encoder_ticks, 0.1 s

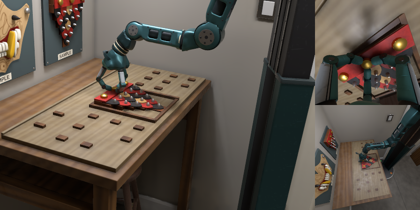R joints 20 7 85 16 -56 155, 470 -112 46, -1 1 -100, -100 -2 1, 23, tips 0 -21 137, 16 9 136, -17 10 136. Torso joints 843. Base. Camera 336 1295 601, -2 -92 -39, -100 -1 7
2271,2132,3010,2231,1415,3810,23,0,-21,137,16,9,136,-17,10,136,843,0,0,2048

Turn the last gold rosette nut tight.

2251,2123,3020,2147,1448,3947,25,0,-23,136,17,10,136,-18,11,136,843,0,0,2048
